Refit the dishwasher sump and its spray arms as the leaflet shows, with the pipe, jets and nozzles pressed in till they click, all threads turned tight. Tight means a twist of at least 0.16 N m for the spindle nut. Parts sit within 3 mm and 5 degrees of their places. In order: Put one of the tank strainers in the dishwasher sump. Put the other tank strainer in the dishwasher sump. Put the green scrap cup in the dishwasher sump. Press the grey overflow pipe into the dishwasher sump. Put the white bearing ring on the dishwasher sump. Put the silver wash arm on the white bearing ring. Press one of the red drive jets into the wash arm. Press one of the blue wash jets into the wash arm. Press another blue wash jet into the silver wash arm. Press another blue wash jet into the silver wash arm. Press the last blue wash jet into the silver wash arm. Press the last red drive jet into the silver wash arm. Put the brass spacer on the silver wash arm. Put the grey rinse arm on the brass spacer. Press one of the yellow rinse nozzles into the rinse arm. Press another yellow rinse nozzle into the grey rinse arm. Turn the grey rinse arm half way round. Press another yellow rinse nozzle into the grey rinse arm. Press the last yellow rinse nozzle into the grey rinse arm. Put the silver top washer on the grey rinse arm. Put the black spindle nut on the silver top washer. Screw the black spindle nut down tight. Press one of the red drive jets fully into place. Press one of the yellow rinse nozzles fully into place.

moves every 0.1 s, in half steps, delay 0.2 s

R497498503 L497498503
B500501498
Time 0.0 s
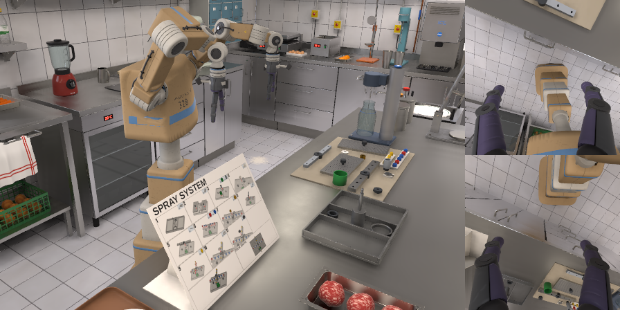C523 R488622630500600500521500598126t500426646i500574647e449546589 L546619698500600500479500402126t500575646i500426647e494554731

B500502494
B500504489
B499506483
B499508477
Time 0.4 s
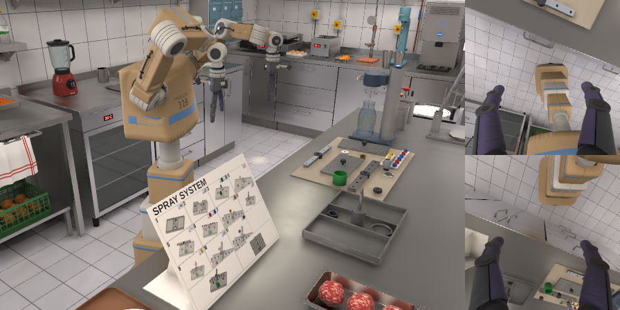C523 R487622630500600500522500597126t500426646i500574647e448546589 L546619697500600500478500403126t500575646i500426647e494554730

B499510471
B499512466
B499514461
B499516454
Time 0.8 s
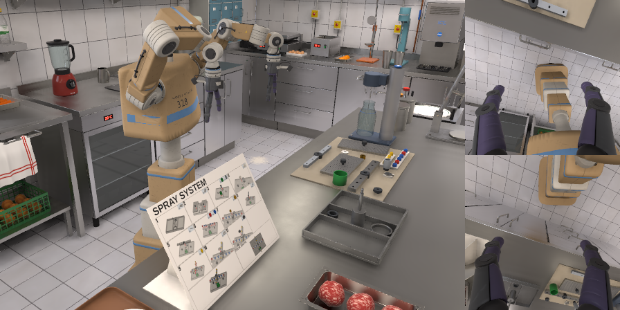C523 R483622629500600500529500596126t500426646i500574647e442546592 L546619692500600500471500404126t500575646i500426647e497554729

B499517449
B498519445
B498521441
B499523435
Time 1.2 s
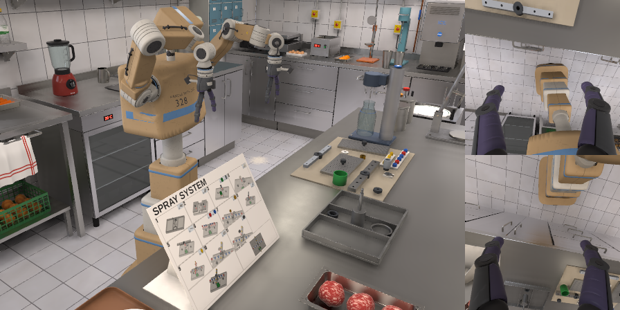C523 R475622629500600500542500591126t500426646i500574647e430546597 L546619683500600500458500409126t500575646i500426647e502554726

B499524432
B498525429
B498526425
B499527423
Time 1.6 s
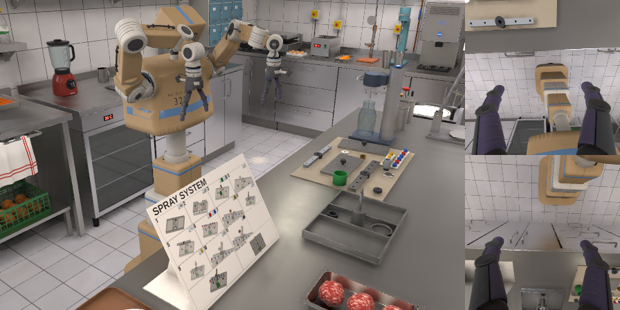C523 R464622631500600500559500581126t500426646i500574647e414546608 L544619670500600500441500419126t500575646i500426647e509554721

B499529420
B499529419
B499529416
B499530414
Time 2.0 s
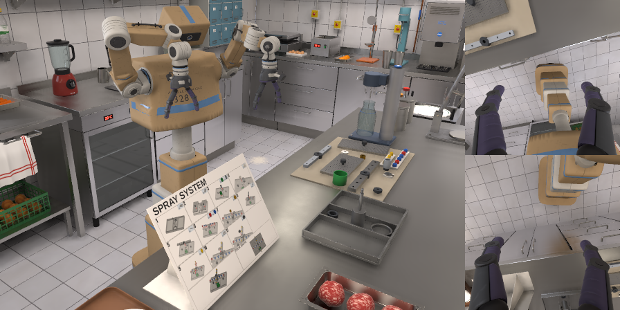C523 R451622636500600500576500565126t500426646i500574647e397546624 L538619655500600501424500435126t500575646i500426647e516554713

B498531412
B498531411
R502496505 B499530413
B499532410
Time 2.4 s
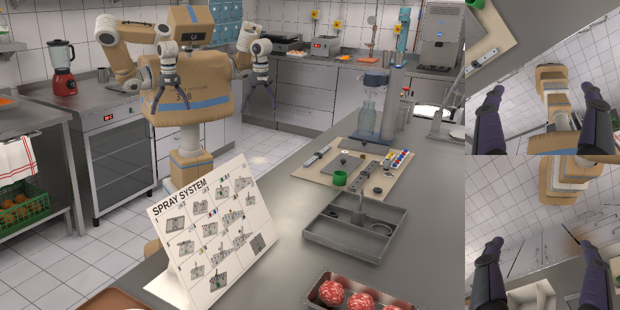C523 R439622644500600500590500544126t500426646i500574647e384546647 L528619641500600501410500456126t500575646i500426647e521554703

B499532411
B499531413
B499531413
B499529415
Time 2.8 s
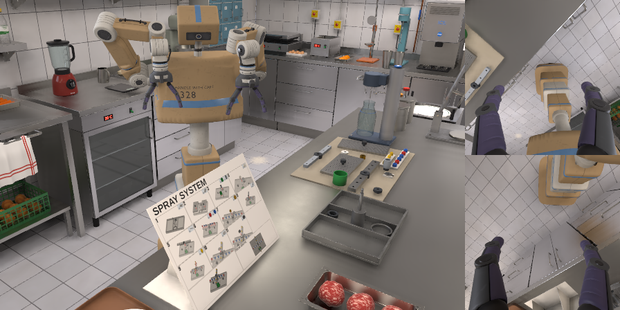C523 R429622656500600500598500520126t500426646i500574647e376546672 L514619630500600501402500481126t500575646i500426647e523554692

B499528418
B499528419
B498527423
B498526428
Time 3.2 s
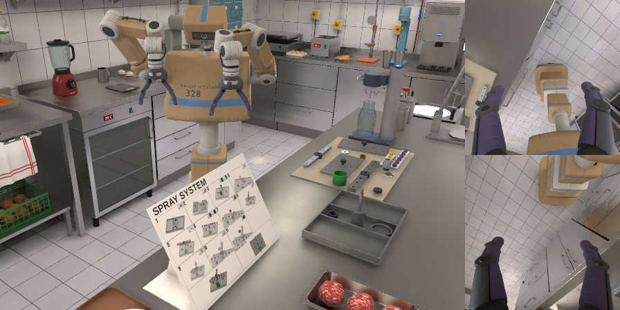C523 R422622669500600500600500495126t500426646i500574647e375546698 L498619623500600500400500505126t500575646i500426647e522554680

B499525430
B499524433
B499522436
B499520442
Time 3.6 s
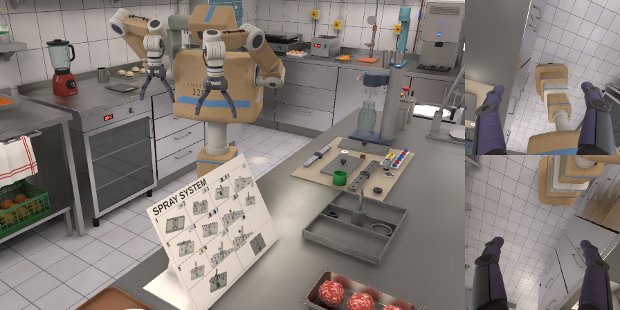C523 R420622681500600500596500474126t500426646i500574647e380546720 L484619620500600500404500527126t500575646i500426647e520554671

B498519447
B498517452
B499515457
B499514461
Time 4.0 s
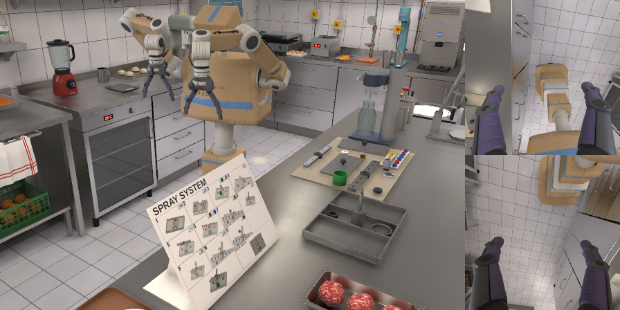C523 R419622691500600500591500458126t500426646i500574647e387546737 L473619620501600500409500542126t500575646i500426647e516554664

B499512467
B499509473
B499507478
B500506484
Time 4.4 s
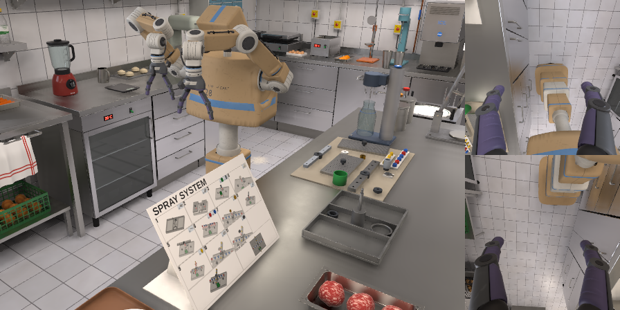C523 R420622697500600500586500448126t500426646i500574647e393546747 L465619621500600500414500552126t500575646i500426647e513554660

B500504490
hold
hold
hold
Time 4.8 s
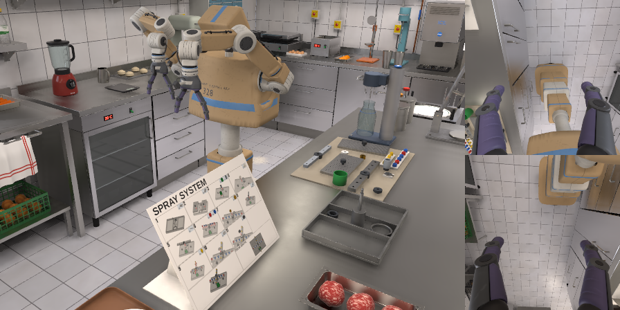C523 R421622700500600500583500445126t500426646i500574647e397546751 L463619621500600500417500555126t500575646i500426647e512554658

hold
L503502503504500502500
L499510508511498504500
L496518514518496506500
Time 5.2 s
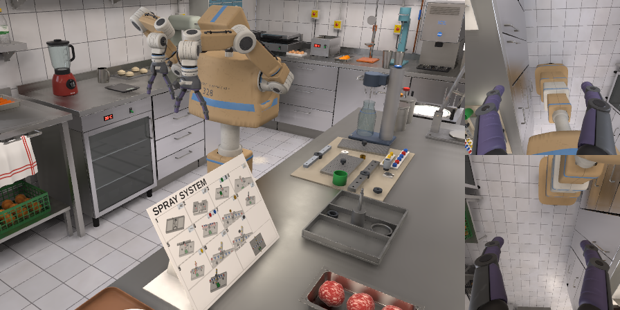C523 R420622700500600500583500445126t500426646i500574647e397546751 L462619621500600500417500555126t500575646i500426647e512554658

L494522518526492510500
L490524523534490514500
L489526524539488517500
L489524524546484519500e530542432
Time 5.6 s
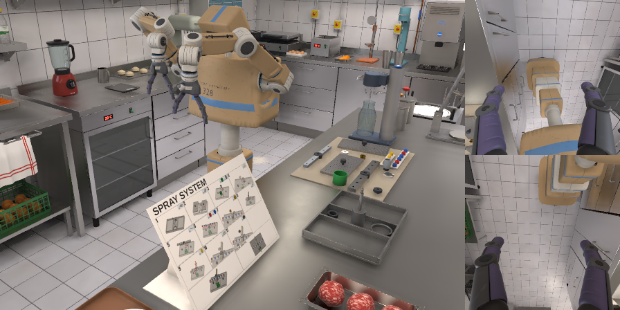C523 R420622700500600500583500445126t500426646i500574647e397546751 L460623625495599515415488551126t500575646i500426647e513557653

L491518520552480520500e538550429
L493512513559476522500e544564424
L498504501563472524500e552574425
L506496485567466523500
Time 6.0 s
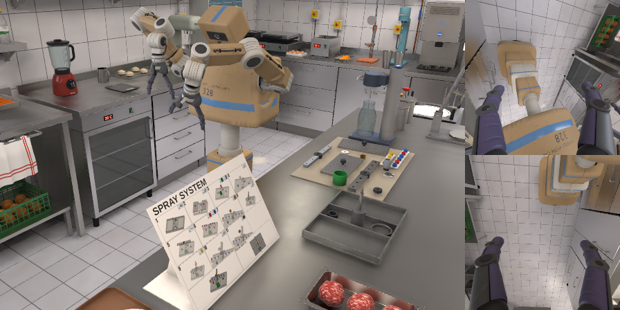C523 R420622700500600500583500445126t500426646i500574647e397546751 L457628630479586546413462531126t500575646i500426647e519565639

L520490464571462525500e575596430
L536488440570458526500e591602437
L561488416568452525500e601604453
L587492394567448523500e609604469
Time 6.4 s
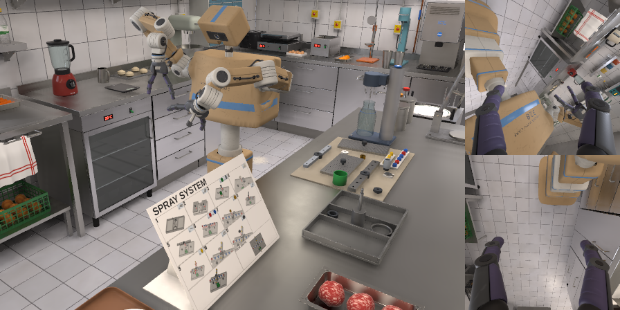C523 R420622700500600500583500445126t500426646i500574647e397546751 L458626625452551571419443486126t500575646i500426647e532581624

L620500375567444523500e624606485
L653506367560442521500e633594503
L690510366555438517500e641580523
L721506376547436514500e641558541
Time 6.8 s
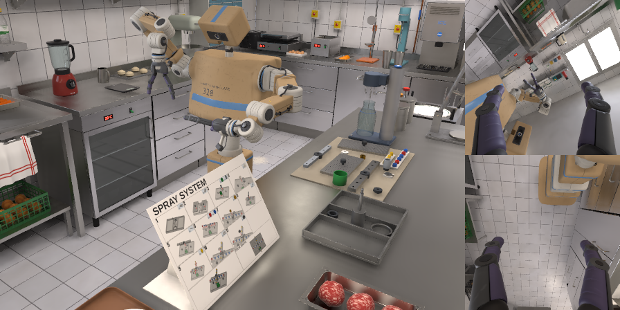C523 R421622700500600500583500445126t500426646i500574647e396546751 L477624601421508560444452433126t500575646i500426647e556602616

L746498398537438511500e636536555
L762480423528440506500e632510569
L765460454522442498500e624482578
L752444482517446489500e608456580
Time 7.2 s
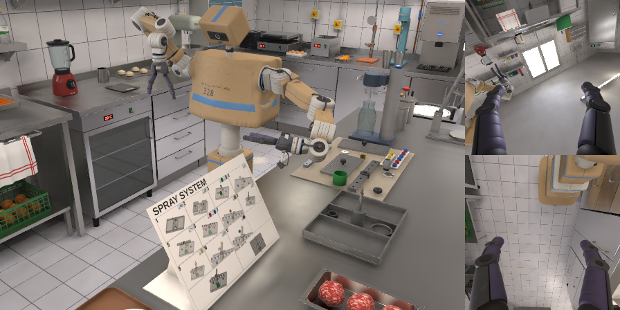C523 R421621700500600500583500445126t500426646i500574647e396546751 L524625574403487518485474404126t500575646i500426647e587614624

L717442505517456479500e583438575
L676454515519462467500
L630476519525470457500
L598498516531474455500
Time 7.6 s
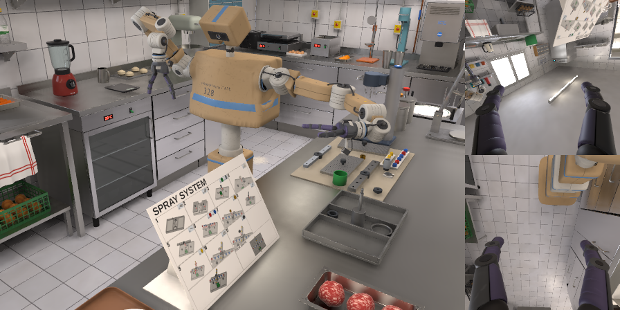C523 R421621700500600500583500445126t500426646i500574647e396546751 L575615569402499481519487403126t500575646i500426647e611606641

L580512513532476451500
L564516510532480451500
L553512509531482452500
L542506505528484452500
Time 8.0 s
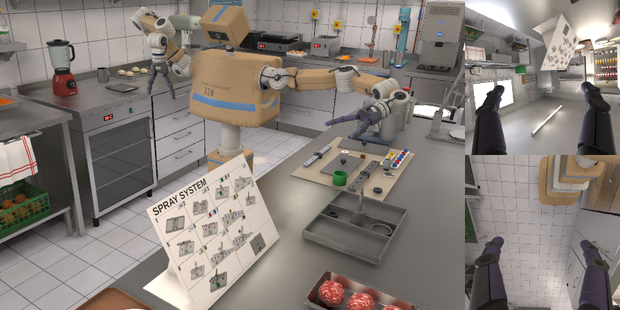C523 R421622700500600500583500445126t500426646i500574647e396546751 L595617571413536467535498406126t500575646i500426647e616590650

L532502502525486454500
L520498499522488460500
L513496497518490462500
L506496495517492466500
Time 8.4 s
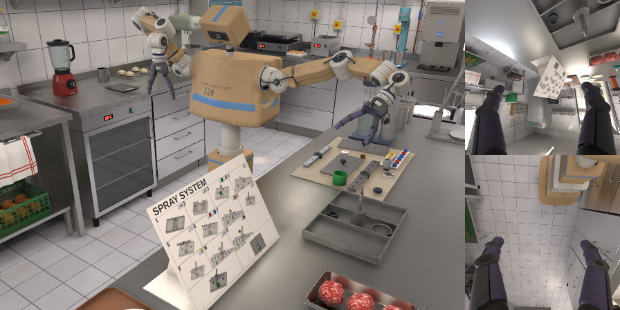C523 R421622700500600500583500445126t500426646i500574647e396546751 L605620571434569469545503411126t500575646i500426647e611577649

L499498493515494470500
L495500494513496474500
L493498495510498477500
L493498495508498481500
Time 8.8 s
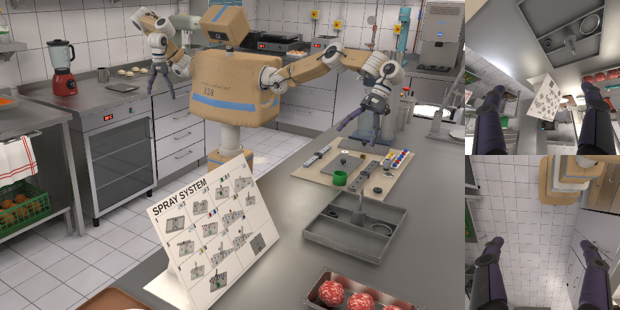C523 R421622700500600500583500445126t500426646i500574647e396545751 L606620569454585475550502414126t500575646i500426647e602569644

L493498498504498486500
L496500501502500490500
L497498503
L498498504502500499500
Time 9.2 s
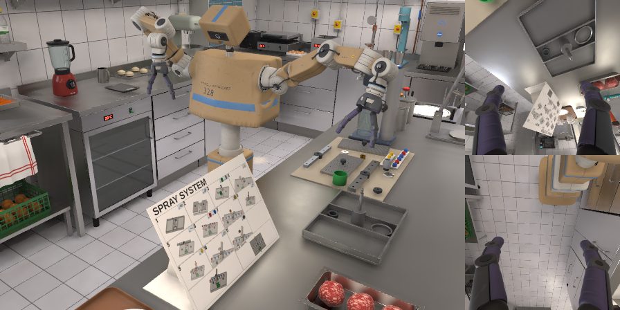C523 R421622700500600500583500445126t500426646i500574647e396545751 L605621567465591479552500414126t500575646i500426647e596566641

hold
hold
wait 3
L498494507
L498492507
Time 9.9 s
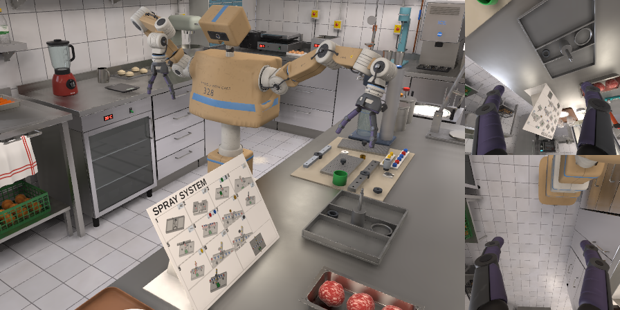C523 R421622700500600500583500445126t500426646i500574647e396545751 L605621567466592480551500414126t500575646i500426647e595565640

hold
hold
hold
E509500
E531500
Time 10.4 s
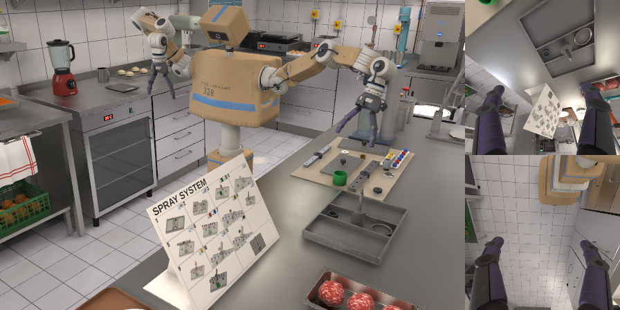C523 R421622700500600500583500445126t500426646i500574647e396545751 L605621567466592480551500414126t500575646i500426647e595565640

E563499
E597499
E624498
E641498
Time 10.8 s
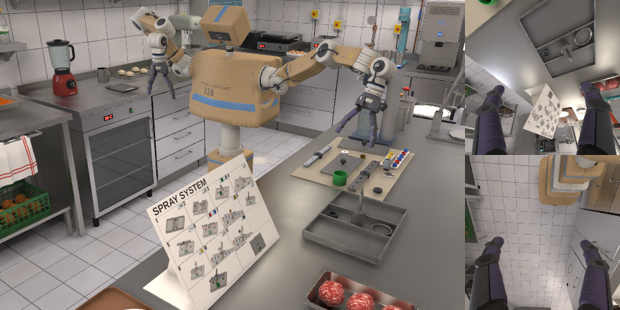C523 R421622700500600500583500445126t500426646i500574647e396545751 L605621567466592480551500414126t500575646i500426647e595565640

E646498
E636499
E615499
E582499
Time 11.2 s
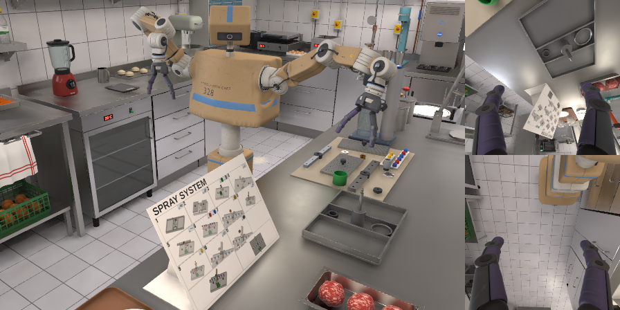C523 R421622700500600500583500445126t500426646i500574647e396545751 L605621567466592480551500414126t500575646i500426647e595565640

hold
hold
hold
hold
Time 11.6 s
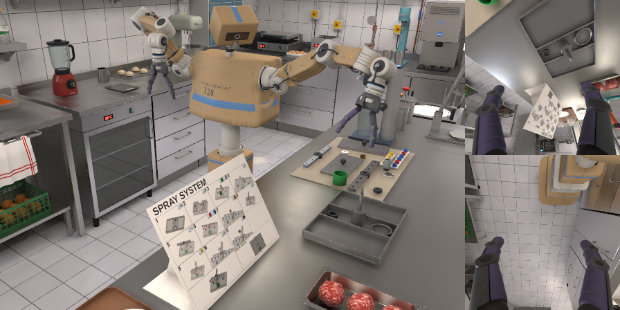C523 R421622700500600500583500445126t500426646i500574647e396546751 L605621567466592480551500414126t500575646i500426647e595565640

hold
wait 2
L507504518503494499500t500491500i500510500
L519512537508486497500t500488500i500512500
L532522560513476495500t500489500i500511500
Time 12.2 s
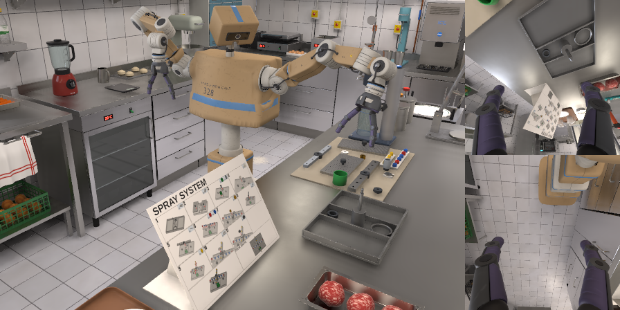C523 R421622700500600500583500445126t500426646i500574647e396546751 L605621568467592480552500414126t500574646i500426647e595565640

L543530576517470492500t500492499i500510499
L552538589520464489500t500493500i500511500
L556542595521460487500t500494500i500511500e506472542
L560544601522456486500t500494500i500512500e506474540
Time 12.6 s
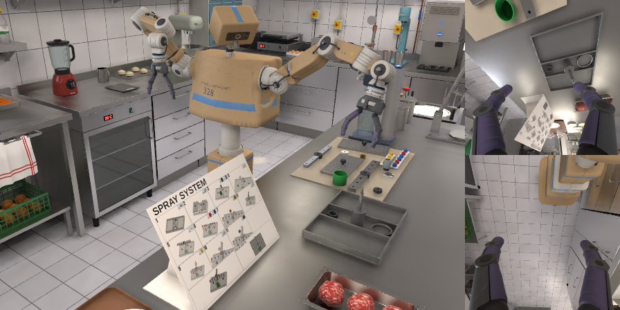C523 R421622700500600500583500445126t500426646i500574647e396545751 L613627580474595484567506426102t500560646i500442647e598560648

L558542600520456485500t500493500i500512500e509482535
L559544598518456484500t500493500i500512500e510490531
L559546598518456484500t500492500i500512500e511494529
L554538590515460485500t500492500i500512500
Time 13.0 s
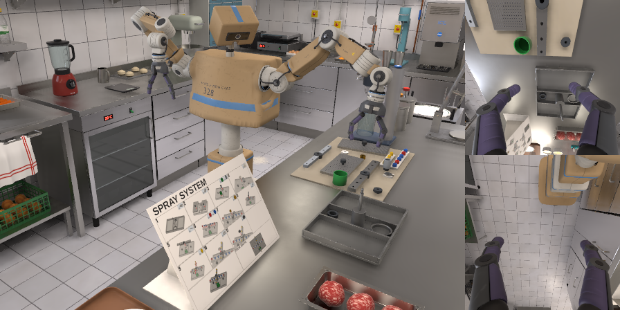C523 R421622700500600500583500445126t500426646i500574647e396546751 L626637601487599491587507452080t500552646i500456647e601554658

L547532578512466488500t500492500i500512500
L534524557509476491500t500492500i500506500
L522514538506484492500t500489500i500505500
L511506520t500488500i500504500
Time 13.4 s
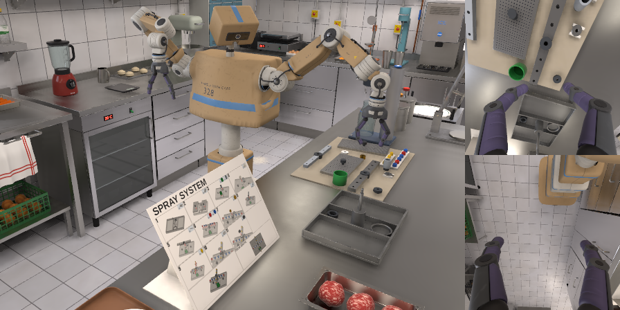C523 R421622700500600500583500445126t500426646i500574647e396546751 L638646618497600498598502478056t500542646i500469647e604553664

Lt500489500
Lt500494499i500512497
Lt500496500i500501500
hold
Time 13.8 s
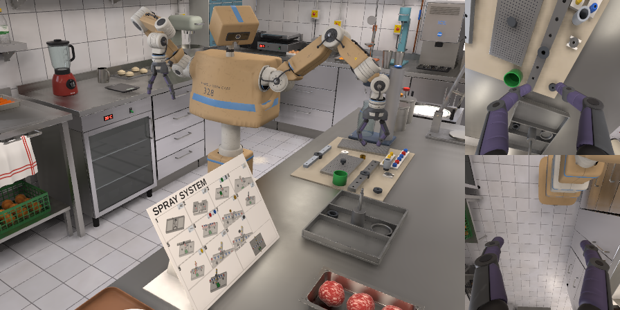C523 R421622700500600500583500445126t500426646i500574647e396546751 L640648622500600500599500483038t500529646i500474647e605554665

hold
hold
L499496502
hold
hold
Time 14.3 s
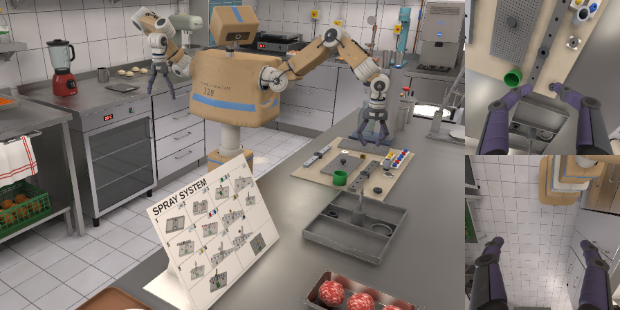C523 R421622700500600500583500445126t500426646i500574647e396546751 L640648621500600500598500483035t500526646i500475647e605554665

hold
B497499499
B490495499
B480489499
L500494509 B469483499
B460478499
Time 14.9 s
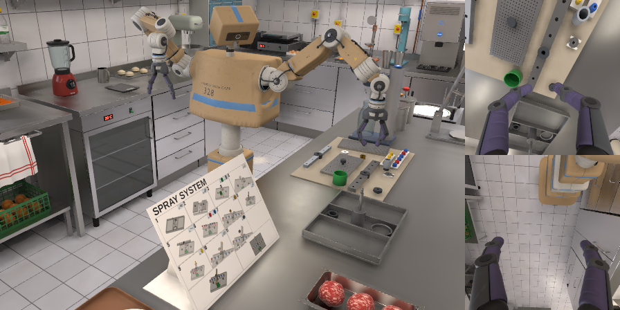C523 R421622701500600501583500445126t500426646i500574647e397546753 L640648622500600501598500482035t500526646i500475647e605554667

B452473499
B447471499
B443468498
B441467498
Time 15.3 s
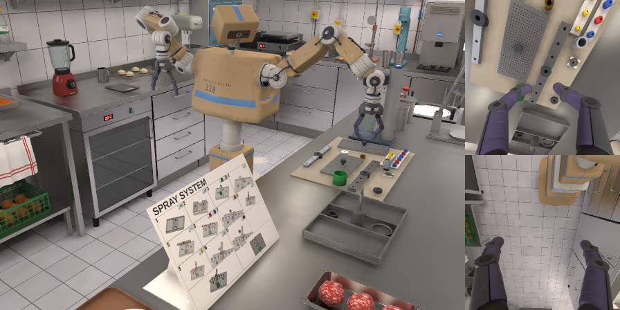C523 R422621721500600500583500444126t500426646i500574647e398546772 L641647641500600500598500482035t500526646i500475647e606553685

B442468498
B445470498
B452474499
B458477499
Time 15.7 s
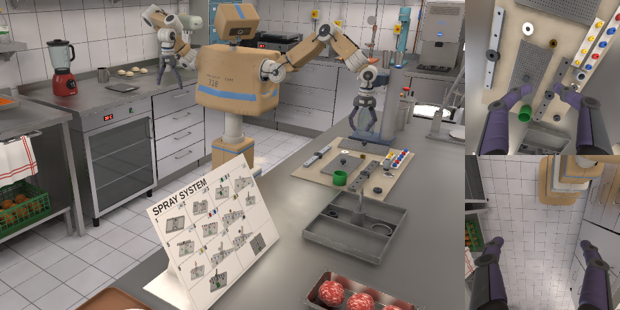C523 R425622748500600500583500444126t500426646i500574647e401546800 L643647668500600500598500482035t500526646i500475647e608554712

B468482499
B478487499
B490494500
hold
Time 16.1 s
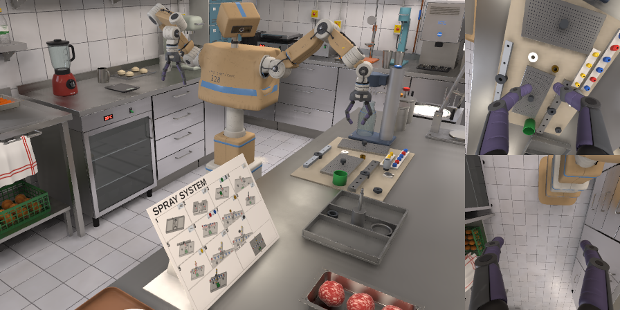C523 R427621769500600500583500444126t500426646i500574647e403546819 L645648687500600500598500481035t500526646i500475647e610554731

hold
hold
hold
hold
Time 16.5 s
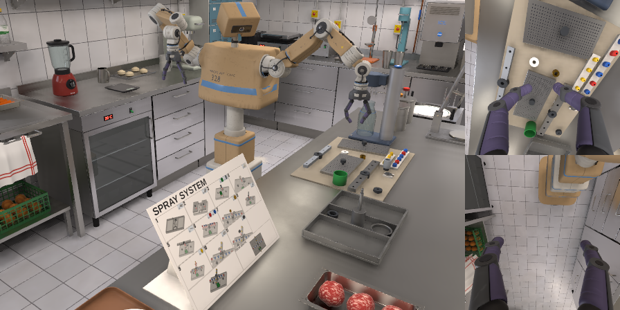C523 R427622771500600500583500444126t500426646i500574647e403546822 L644648690500600500598500481035t500526646i500475647e610554734

L513510521
L529530534
L549552554500502500500
L563566571
